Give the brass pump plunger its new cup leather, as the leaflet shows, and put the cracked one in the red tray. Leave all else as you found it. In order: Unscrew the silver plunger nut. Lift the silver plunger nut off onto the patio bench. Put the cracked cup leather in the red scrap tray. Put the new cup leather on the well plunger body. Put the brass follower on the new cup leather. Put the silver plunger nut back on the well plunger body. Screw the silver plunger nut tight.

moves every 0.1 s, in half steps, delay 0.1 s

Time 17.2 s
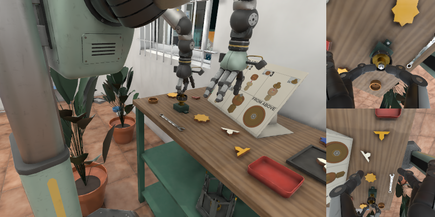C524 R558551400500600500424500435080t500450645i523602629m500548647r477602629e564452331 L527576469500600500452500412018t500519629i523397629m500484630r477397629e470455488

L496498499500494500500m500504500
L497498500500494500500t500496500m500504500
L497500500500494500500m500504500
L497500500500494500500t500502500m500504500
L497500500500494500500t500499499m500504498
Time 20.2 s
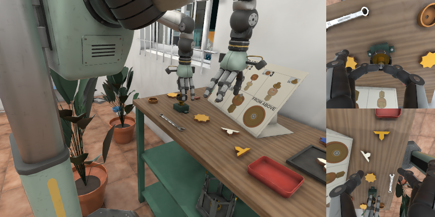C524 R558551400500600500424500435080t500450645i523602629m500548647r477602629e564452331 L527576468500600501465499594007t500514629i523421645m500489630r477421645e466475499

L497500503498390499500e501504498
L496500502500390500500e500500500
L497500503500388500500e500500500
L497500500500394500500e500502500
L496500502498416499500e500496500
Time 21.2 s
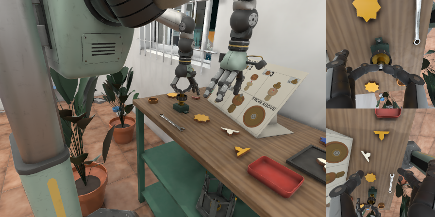C524 R558551400500600500424500435080t500450645i523602629m500548647r477602629e564452331 L527575468500600500405500470007t500514629i523421645m500489630r477422645e466474499

L497504500500508500500t500496498m500507497
L496504502500514500500t500501500i500499500m500500501
L496504502500526500500i500499500m500499500
L497502500500560500500t500501500
L496502499500594500500t500502500m500498500e505474491
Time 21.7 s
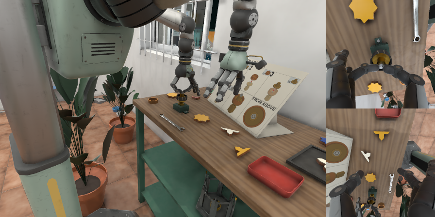C524 R558551400500600500424500435080t500450645i523602629m500548647r477602629e564452331 L527576468500600500402500480008t500514629i523420645m500489630r477422645e466474499

L497500497501608498500t500504500m500496500
L497498497500608500500t500505500m500495500
L497498497500608500500m500496500e510474485
L497496500500608500500t500501500i500491495m500498500r500490495
L496498499500608500500i500484490r500485491
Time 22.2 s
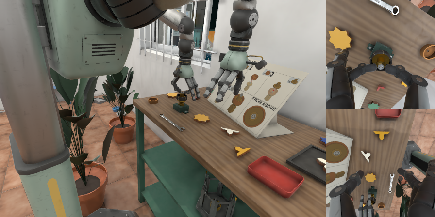C524 R558551400500600500424500435080t500450645i523602629m500548647r477602629e564452331 L527576468500600500428500569018t500519629i523421645m500484630r477422645e468467496

L496498499500608500500i500483489r500485491e507468482
L497498500500608500500i500488491r500487491
L496498499500608500500i500491493r500489492e505490491
L496498499498608499500t500499500e497502503
L496498502500608500500i500496497r500496496e500500500
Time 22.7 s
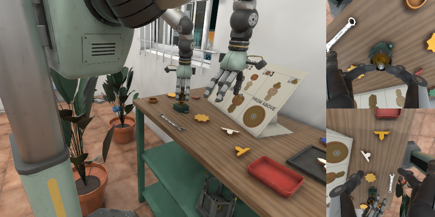C524 R558551400500600500424500435080t500450645i523602629m500548647r477602629e564452331 L526576468500600500523500597018t500519629i523401632m500483630r477402633e469460492

L496498505501608498500e502504501
L496500502501606498500r500499499e504504498
L497500500500606500500e501500498
L497498500500608500500r500497498e500502500
L497498500500608500500r500496497e501500498
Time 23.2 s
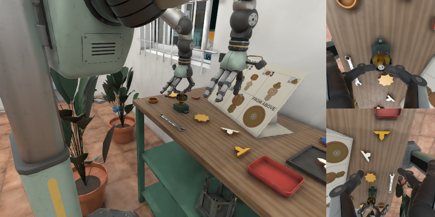C524 R558551400500600500424500435080t500450645i523602629m500548647r477602629e564452331 L526576468500600500595500531017t500518629i523397629m500483630r477400632e469460492

L496498502500608500500r500498498e503506500
L499498502501606498500e500500500
L499498502501608498500r500499499e503500497
L497498500500606500500e503506500
L498498499500606500500e503506500
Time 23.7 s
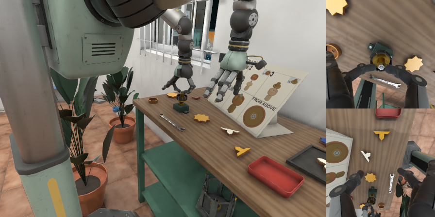C524 R558551400500600500424500435080t500450645i523602629m500548647r477602629e564452331 L526576469500600500575500434017t500518629i523397629m500483630r477399631e469459492

L497500500500608500500e503504500
L497498500500604500500
L497498500500580500500
L498498499500556500500
L497498500500528500500
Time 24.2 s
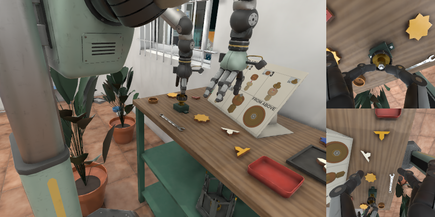C524 R558551400500600500424500435080t500450645i523602629m500548647r477602629e564451331 L526576469500600500491500400017t500518629i523397629m500483630r477399631e470458491

hold
hold
hold
L497500500500512500500t500499500m500501500
L497500500500522500500t500495500m500505500
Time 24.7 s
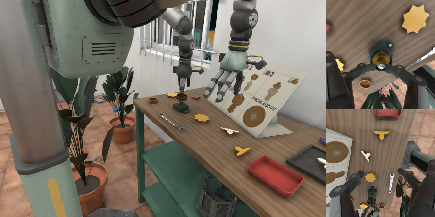C524 R558551400500600500424500435080t500450645i523602629m500548647r477602629e564451331 L526576469500600500479500402017t500518629i523397629m500483630r477399631e470457490

L498498499
L497498497500498497500m500505500
L497498500500486497500t500500499m500502499r500499499
L496498502500474500500t500499499i500502501m500504498r500501500
L496498502500440500500t500497498i500503502m500505497r500501501
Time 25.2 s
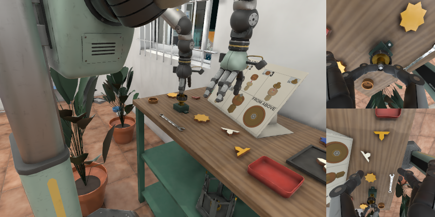C524 R558551400500600500424500435080t500450645i523602629m500548647r477602629e564451331 L527576468501600500472500404009t500514629i523397629m500488631r477399631e470456490

L497500500500408500500t500497499i500502502m500504498
L497500500500392500500m500504498r500499499
L496500499500390500500t500496498i500499499m500505498
L496500499500390500500t500495498m500506498r500501501
L496500499500390500500i500501501m500507497r500503502
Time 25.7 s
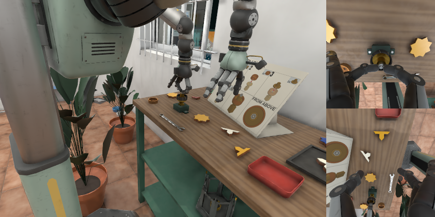C524 R558551400500600500424500435080t500450645i523602629m500548647r477602629e564451331 L526576468500600500553500415008t500515629i523401633m500489630r477401632e468463495

L497500500500390500500t500494497i500503502m500508496
L497502500500390500500
L496502502500390500500t500493496m500510495r500505503e494526511
L494502501500390500500i500504503m500511495r500506504
L496502499500392500500t500492496i500505504m500511494
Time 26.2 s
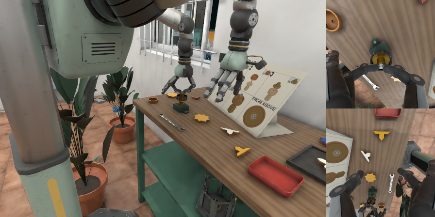C524 R558551400500600500424500435080t500450645i523602629m500548647r477602629e564452331 L526576468500600500600500505008t500514629i523405635m500489630r477405635e466472499

L497502500500390500500i500505504m500512493r500504503e503514500
L497502500500390500500t500491495i500503502m500513493r500504502e504506498
L497502500500392500500i500500499r500504502e501496498
L497502500498390499500t500490494i500500499m500514492r500503502
L497502500500390500500i500503502m500515491r500503502e501500498
